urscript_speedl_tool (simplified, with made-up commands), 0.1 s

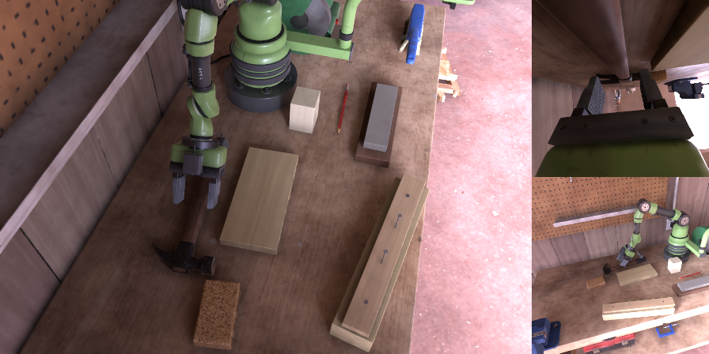R -137 743 540, -11 78 -62, 98 0 -18, 56. Camera 796, 0 78 62, 100 0 0

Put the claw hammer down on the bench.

speedl(in_tool([-0.036, 0.002, -0.082, 0.00, 0.00, 0.00]), a=5)
rq_move(104)
